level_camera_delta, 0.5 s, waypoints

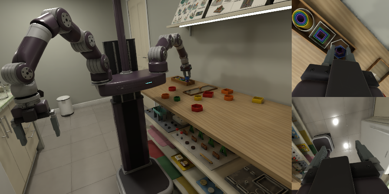R -396 288 500, 0 100 0, -92 0 -39, 94. L 376 398 1618, 21 94 28, 81 -1 -58, 36. Base. Camera 478, -3 33 94, 100 10 0

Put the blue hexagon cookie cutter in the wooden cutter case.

R500500500 L500511498500499500494 B500500500
